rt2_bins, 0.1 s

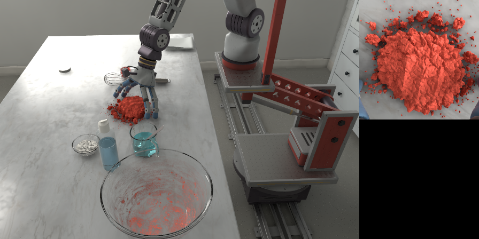R 739 401 11, 32 28 -90, 66 -75 0, 126, tips 18 -91 136, 18 90 137, -18 91 135, -18 -91 136. Base. Camera 619 1313 645, -3 -79 -61, -100 4 0

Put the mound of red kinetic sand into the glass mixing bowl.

0 128 128 130 128 128 128 0 128 131 130 128 125 130 128 126 130 128 131 130 128 128 128
